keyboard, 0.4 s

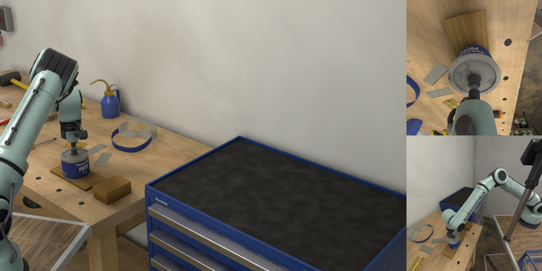R -436 829 1608, 0 100 0, -63 0 -77, 40. Camera 1795, 0 43 90, 100 1 0

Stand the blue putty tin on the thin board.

> r13 w1 i1 j1
